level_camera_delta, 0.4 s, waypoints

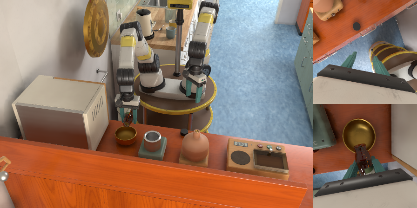R -128 1007 1198, 1 100 6, -99 0 16, 47. L 188 925 1284, 0 100 0, -58 0 81, 60. Camera 1070, 0 60 80, 100 -1 0

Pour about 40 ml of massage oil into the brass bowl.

R501497500506500499490 L500500500
